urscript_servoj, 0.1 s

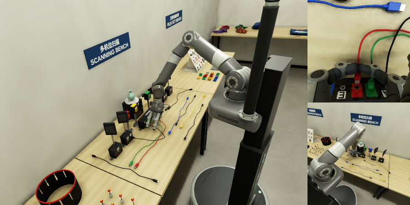R joints 13 60 33 104 -63 34 -59, 574 148 37, 3 9 -100, -25 97 8, 0, tips 0 -14 158, 30 117 163, 0 9 160, -30 117 163. Torso joints 876. Base. Camera -272 1027 956, 60 -60 -52, -74 -67 -8
servoj([0.2215, 1.0475, 0.5722, 1.8158, -1.0927, 0.5909, -1.0256])
rq_move(255)
set_thumb([0.000, -0.014, 0.158])
set_index([0.030, 0.117, 0.163])
set_middle([0.000, 0.009, 0.160])
set_ring([-0.030, 0.117, 0.163])
set_torso([0.876])
set_base([0.000, 0.000, 0.0000])

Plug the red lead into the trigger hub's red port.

servoj([0.2222, 1.0525, 0.5743, 1.8063, -1.0918, 0.5962, -1.0363])
set_thumb([0.000, -0.012, 0.156])
set_middle([0.000, 0.004, 0.158])
set_base([0.000, 0.000, -0.0003])
